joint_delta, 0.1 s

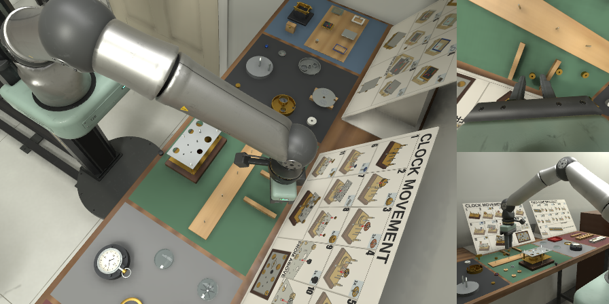R joints 13 51 28 79 -26 57 -9, 657 47 886, 0 1 -100, -49 87 1, 30. Torso joints 516. Base. Camera 693 -234 1586, -23 39 -89, 85 53 1

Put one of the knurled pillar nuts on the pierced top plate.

R499508497498498493500494 B500500500
